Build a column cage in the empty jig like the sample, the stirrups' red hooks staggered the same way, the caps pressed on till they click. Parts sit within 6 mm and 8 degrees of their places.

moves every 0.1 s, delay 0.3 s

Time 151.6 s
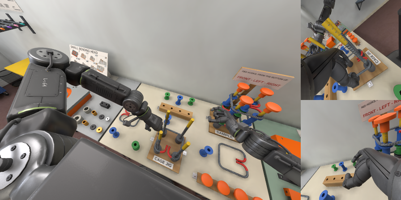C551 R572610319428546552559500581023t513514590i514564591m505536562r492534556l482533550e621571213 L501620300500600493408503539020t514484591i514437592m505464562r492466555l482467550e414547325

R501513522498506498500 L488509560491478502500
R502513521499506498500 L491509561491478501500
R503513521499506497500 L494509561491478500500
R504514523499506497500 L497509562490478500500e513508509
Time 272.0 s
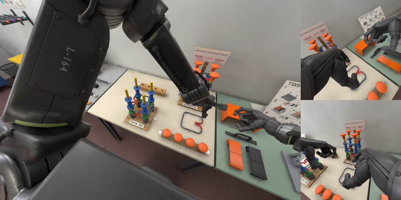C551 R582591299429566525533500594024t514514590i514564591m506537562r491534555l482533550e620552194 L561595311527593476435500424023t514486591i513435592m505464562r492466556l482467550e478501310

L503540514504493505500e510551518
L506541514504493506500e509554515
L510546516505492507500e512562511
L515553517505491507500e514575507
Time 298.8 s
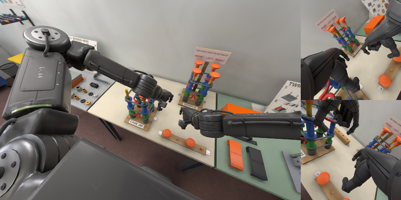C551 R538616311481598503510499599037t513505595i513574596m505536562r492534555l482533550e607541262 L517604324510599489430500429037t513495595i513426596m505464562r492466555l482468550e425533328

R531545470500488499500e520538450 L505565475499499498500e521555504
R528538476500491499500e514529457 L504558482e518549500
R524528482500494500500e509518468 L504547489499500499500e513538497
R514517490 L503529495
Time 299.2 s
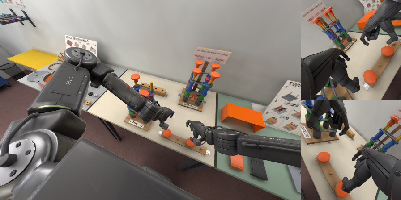C551 R550631300480598499495500600037t513505595i513574596m505536562r492534555l482533550e617551247 L520626313512599488430500429037t513495595i513426596m505464562r492466555l482468550e435550333

L501514498
R501502499
hold
hold
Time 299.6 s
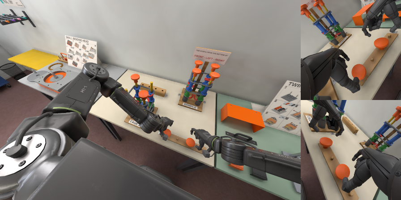C551 R557641295480598498488500599037t513505595i513574596m505536562r492534555l482533550e621560234 L522641310513598487430500428037t513495595i513426596m505464562r492466555l482468550e440564333

hold
hold
hold
R498500500 L498500500
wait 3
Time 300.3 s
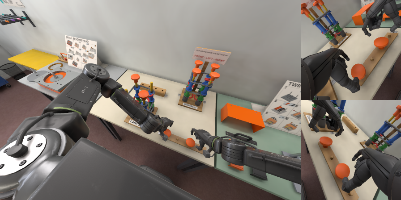C551 R557641295480598498488500599037t513505595i513574596m505536562r492534555l482533550e621560234 L522641310513598487430500428037t513495595i513426596m505464562r492466555l482468550e441565333

hold
R496507499 L501508497500499499500
R493515498 L503516496
R492520498 L503521496
R494520499 L503520497
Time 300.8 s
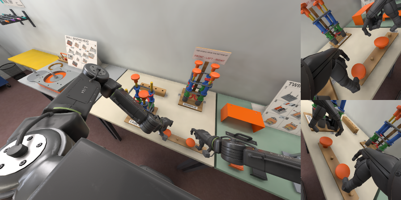C551 R557641295480598498488500599037t513505595i513574596m505536562r492534555l482533550e621560234 L521641310513598487430500428037t513495595i513426596m505464562r492466555l482468550e440565333

R497518499 L501518498e505511498
R498516499 L500516498
R499511498 L499512499
R499506499
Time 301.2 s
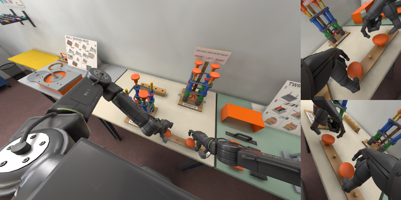C551 R555647295481598498488500599037t513505595i513574596m505536562r492534555l482533550e620565236 L522647309514598487431500428037t513495595i513426596m505464562r492466555l482468550e442570332

hold
hold
hold
Rt500504496i500494496 Lt500495496i500506496
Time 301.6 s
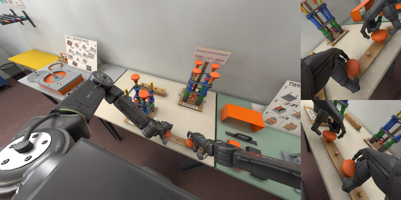C551 R555651295480598498488500599037t513505595i513574596m505536562r492534555l482533550e619568236 L523651309514598487431500428037t513495595i513426596m506464562r492466555l482468550e443573331

Rt501510495i501490495 Lt501490496i501510496
Rt500503500i500497500l501500499 Lt500497500i500503500m500499500
Rt500504500i500497500m500500498r500500497l501500498 Lt500497500i501503500m500500498r500500498l501499498
Rm500500497 Li500503499m500500497
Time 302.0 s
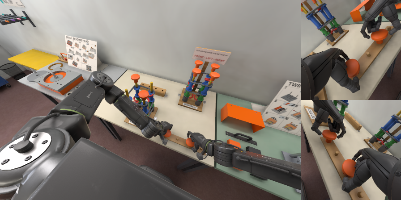C551 R555651295480598498488500599033t513507594i513570594m505536562r492534555l482533550e619568236 L523652309514598487431500428032t513492593i513430594m506464562r492466555l482468550e443573331

Rt500503499i500496498l501500498 Lr500500497
Rm500500497r500500498l501500498 Lm500500497l500500498
Rm500500497r500500498 Lt500497499m500500497r500500498l500500498
R500492499t500503499r500500498l500500498 L499492499r499500498
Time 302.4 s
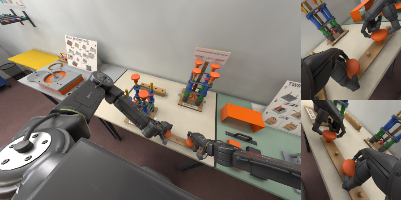C551 R555651295480598498488500599029t513510593i513568593m505536560r492534553l482533548e619568236 L523652309514598487431500428030t513490592i513432593m506464559r492466553l483467548e443573331

R500480500m500500497r500500498l500500498 L499479499m500500498r499500498l500500498
R498469504500498500500 L498463501500501500500e492474506
R494464511500496500500 L495449503500503500500e488460507
R489462521500493500500m500501499r499501499l500501499 L492440506499505500500m500499499r500499499l500499499e482448506
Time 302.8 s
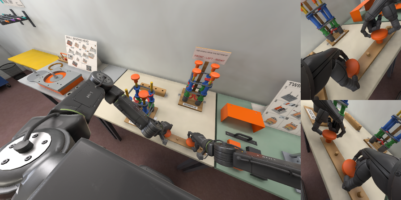C551 R555650295481598498488500599029t513510592i513568593m505536557r492534551l483533546e619568236 L523651309514598487431500428029t513490592i513432593m506464556r492466551l482467546e443573331

R483461532500491500500 L489435508500507500500e477444502
R480458539500489500500 L487433509500509500500
R478455541500488499500 L487432508500509500500e470440492
R478451539500487499500e478448539 L487432508499509500500r500499499l500500499e469439486
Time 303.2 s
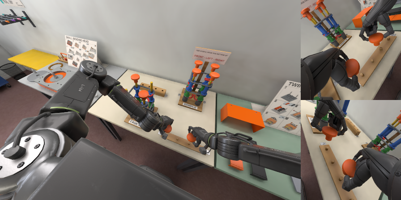C551 R553639299480598497484500599030t513510592i513568593m505537555r492534549l482533545e619561238 L521634310513598486428500430030t513490592i513432593m506463555r491466550l482466545e439562333

R478449537500487500500e476450532 L487431508499509500500e469440481
R478447535501488500500e478460525 L486432509500509500500e467443475
R476447534501488501500e478465522 L485432510500510500500e464454471
R474448532500489500500e476470521 L482433512500510500500e460469470
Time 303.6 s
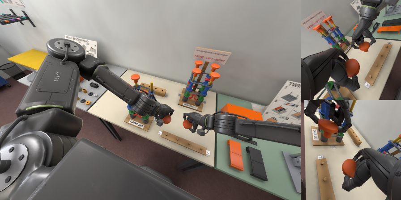C551 R546624312482598494470500595030t513510592i513568593m505537554r491535549l482534544e614546251 L517612313512598485422500438030t513490592i513432593m506463555r492465549l482466544e429542331

R472450532500489500500 L479435514500510500500e459483470
R468451532500489500500 L473438517500510500500
R465453532500489501500 L466444520500511500500
R462456532500489501500 L457454524499512500500
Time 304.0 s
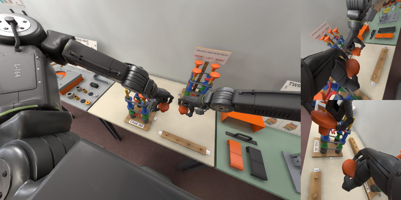C551 R539607324483598492457500590030t513510592i513568593m505537554r491535549l482534544e607532260 L512590317510598484416500446030t513490592i513432593m506463555r492465548l482466544e417526322

R460460533500489501500 L450467527499512500500
R457464533500490501500e463503532 L444482530499511500500
R454468534501490500500e457504533 L441496531500510500500
R452473533501491500500e451504533 L440508531500509500500
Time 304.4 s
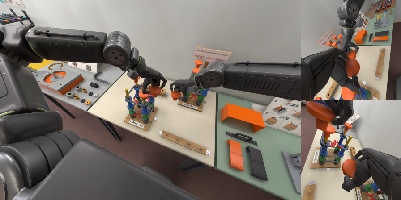C551 R528591336484598489446500584030t513510592i513568593m505537554r491535549l482534544e599528267 L500572324508598483410500457030t513490592i513432593m506463555r492465548l482466544e403527313

R451478532501491500500e447509532 L442517529500508501500
R455483528501493501500e450511527 L449520526500506501500
R463487523501494501500e456514522 L459518521500505501500
R475492515 L472513514
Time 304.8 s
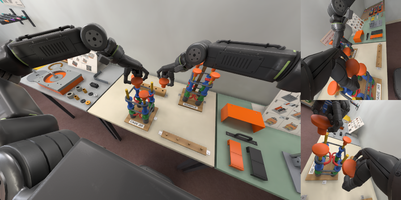C551 R513581347486598487436501577030t513510592i513568593m505537554r491535549l482534544e586530278 L481571334507598482405501468030t513490592i513432593m506463555r492465548l482466544e391538304

R488495508501498500500 L485507506
hold
hold
L501500499500500501500
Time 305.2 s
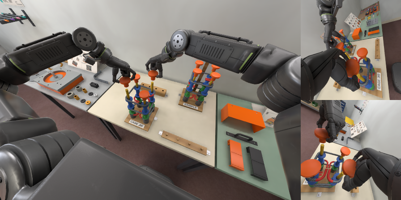C551 R501577355486598486431500573030t513510592i513568593m505537554r491535549l482534544e571533286 L469577341506598481404501473030t513490592i513432593m506463555r492465548l482466544e387545299

hold
L500499499
hold
hold
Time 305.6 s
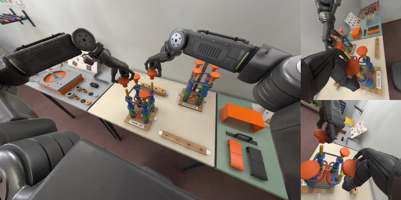C551 R500576356486598487431500572030t513510592i513568593m505537554r491535549l482534544e569534287 L467577342505598481404500473030t513490592i513432593m506463555r492465548l482466544e386546298

L501499498
R502499497 L502499498
R502499497 L502499497
R502499497
hold
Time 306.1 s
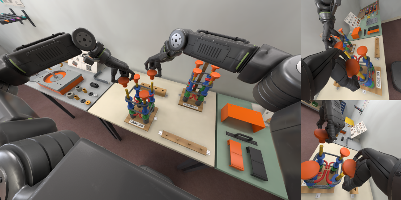C551 R500577356486598487431500572030t513510592i513568593m505537554r491535549l482534544e569534287 L467577342505598481404500473030t513490592i513432593m506463555r492465548l482466544e386546299

L501499498
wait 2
R500507498 L501507499501500500500
R500514497 L501514499
R500517497 L501517498
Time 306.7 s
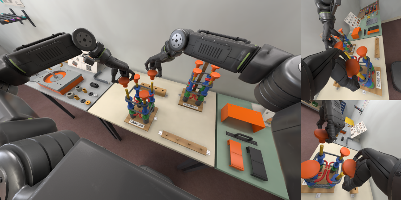C551 R500577355486598487431500573030t513510592i513568593m505537554r491535549l482534544e570534286 L468577342505598481404500473030t513490592i513432593m506463555r492465548l482466544e387546299

R500514498 L501514498
R500511498 L500511498
R500509498 L500509498
R501506498t499503500i501497499r500501499l500501499
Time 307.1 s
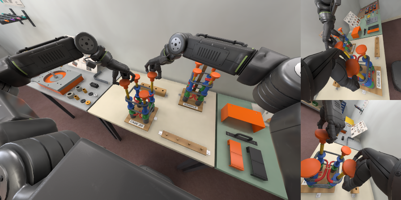C551 R500580355486598487431500572030t513510592i513568593m505537554r491535549l482534544e570535287 L468581342505598482404500473030t513490592i513432593m506463555r492465548l482466544e386546298

R501503498 L501503499
hold
hold
Rt500505498i500496498
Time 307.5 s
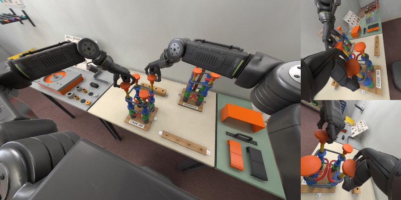C551 R500584355486598487431500572030t513510592i513568593m505537554r491535549l482534544e570537287 L468584342505598482404500473030t513490592i513432593m506463555r492465548l482466544e386547298

hold
R500504498500500499500 L500503498501500499500
R500512498 L500511498
R500518498499500498500 L500517498
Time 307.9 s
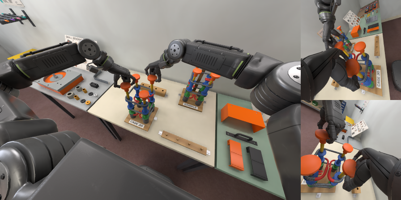C551 R500584355486598487431500572029t512510592i513568592m505537554r491536548l482535544e571537287 L468585342505598482404500473030t513490592i513432593m506463555r492465548l482466544e386547298

R500519499 L500518498
R501516499 L500516498
R501514498 L501513498
R501513498 L501513498
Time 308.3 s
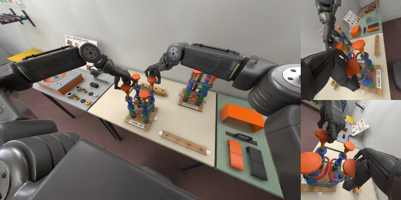C551 R500588355488598486431501572029t512511591i513568591m505537554r491536548l482535544e570539287 L468588342506598482404501473030t513490592i513432593m506463555r492465548l482466544e386548298

R501516498 L500516498t499497500i501503499
R500518500e499516502 L500517500
hold
hold
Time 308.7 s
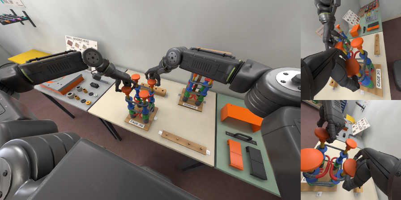C551 R500591356488598487431501573029t512511591i513568591m505537554r491536548l482535544e570541289 L468592343507598483404502473030t513490591i513432592m506462554r492465548l482466544e386549299

Lt500496500i500502500
hold
hold
Rt500502500i500498500 Lt500498500i500501500m500500501
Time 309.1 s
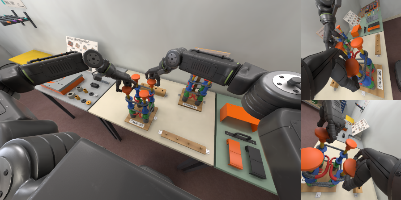C551 R500592357487599489431499573029t513511591i513568591m505538554r491536548l482535544e570544291 L468592344508599485404504473030t513491592i513433592m506462553r492465548l482466544e385549300

Rt499500500i500499500 Lt500500499i501500500
Rt500499500i500501500 Lt501501501i500499500
Rt500498500i500502501 L498514501t501502502i500498500
Rt500498501i500503503 Lt502503504i500497501
Rt501497502i500503504 Lt500503504i500496502
Rt501495505i500503504m500500502r500499502l500499502 Lt499501502i500497502
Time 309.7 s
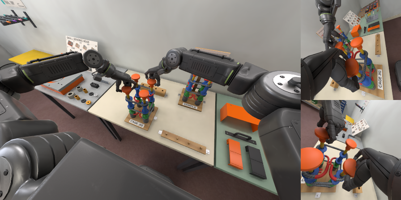C551 R500591357487599489431499573031t513510591i513570591m505537554r491536548l482535544e570544290 L468592344508599485404504473032t513492593i513432592m506462553r492465548l482466544e385549300

R501517500t501494504m500498505r500498503l500499503 Lm500500501
Rt499497503m500500509r500498503
Rt499500500m500500509r500498503l501498503
R500510500m500501509r500499503 L498508501
R500497501r500500502l501499502 L498498501
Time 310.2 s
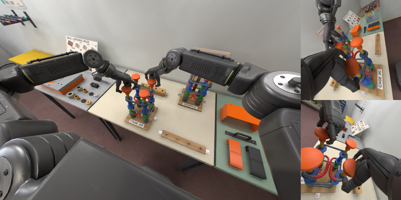C551 R500591357487599490431499573038t514504595i513574596m505536555r491534550l482534546e570544290 L468592344508599485404504473036t513494596i513428594m506462552r492465548l482466544e385549300

R502484501m500501510r500500502 L498485502m500500502
R505471501497501500500 L498470505
R514464493497504502500m500502505r500500501l500500501 L502460506497496500500i500498502m500501502r500500501l500500501
R526465480497509505500m500501498r500501501e531477485 L508459507495491499500t500501499m500501504r500502503l500501503
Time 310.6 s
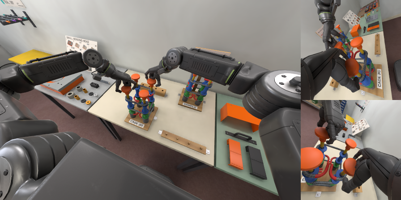C551 R500590356488599488431500573037t513505595i513574596m505535560r492533553l482532548e570543289 L468592343507598484404502473036t513494596i513428594m506462553r492465548l482466544e385549299

R540471470495513507500m500500496e547478476 L514466506492487497500i499499502m500501506
R550476464494517509500l500501501e557480467 L517475506490485496500m500501506r500501505l501502503
R556481463493519511500e560485460 L517485503490485496500l501501502
R558485461493520511500 L515492500491486496500m500500502l501501502
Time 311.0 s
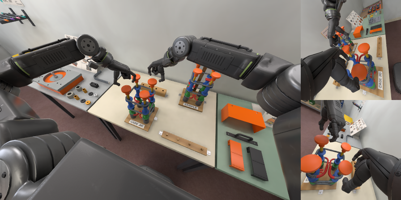C551 R506580352484598485436501576038t513505595i513574596m505537565r492533555l482532549e575538285 L469580344508598480405501468037t513494595i513426596m506463556r492466550l481466545e387547299

R559489461493521512500 L514496496493486496500m500500501r500500502
R560492461494521512500 L514499494493487495500l500500501
R561498462495521513500e550506441 L514501492493486495500m500500501
R562503463495521513500e545510438 L515504492492486494500l500499501
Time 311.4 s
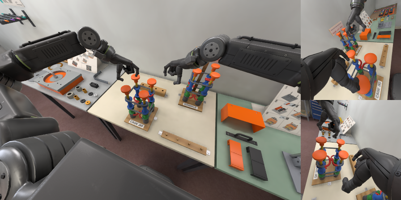C551 R522574341470594484453500589038t513505595i513574596m505537563r492534555l482533550e594531273 L474575346516594471412501452037t513495595i512426596m506464561r492466554l482468548e388544301

R561507464496520513500e539514437 L514505493492484494500
R559511464497520512500e534517434 L513506494492484493500
R554513466498518511500 L511506495493484493500
R547515469499516510500 L508505497494485493500
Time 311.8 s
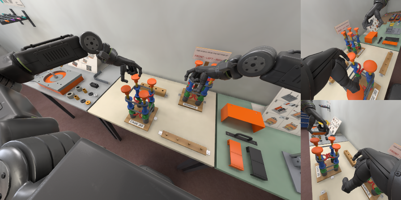C551 R542573329453587489476500597038t513505595i513574596m505537562r492534555l482533550e611532253 L479575344527590467421501439037t513495595i512426596m506464562r492466555l482468549e388544302

R544517470499515509500 L505504500494486493500
R545521467500515509500 L503502503495487493500
R543522466500515509500 L502501505495489494500
R537520468500513508500 L501500505497491495500
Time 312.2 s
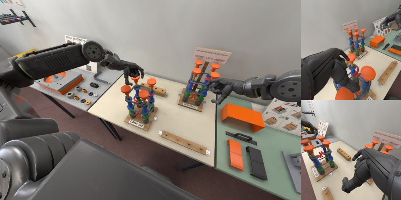C551 R559576319440580499497500600038t513505595i513574596m505537562r492534555l482533550e621538232 L483577343540585465434501425037t513495595i512426596m506464562r492466555l482467550e387546300

R526515476500509506500 L500500503498494496500
L499500502499496498500
R505504495500502501500
hold
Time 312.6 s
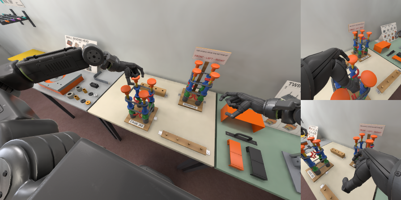C551 R572583309433574509514500599038t513505595i513574596m505537562r492534555l482533550e624546213 L484577345550580466443500418037t513495595i512426596m506464562r492466555l482467550e386547299

hold
hold
hold
hold
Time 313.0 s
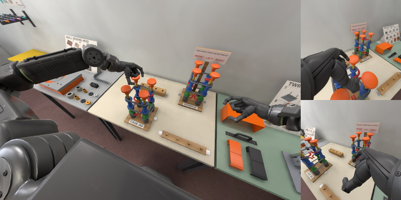C551 R574585307432572511517500599038t513505595i513574596m505537562r492534555l482533550e624548207 L484577345552579467446500416037t513495595i512426596m506464562r492466555l482467550e386548299

R499500499
R498500499 L499500499
hold
R499500499
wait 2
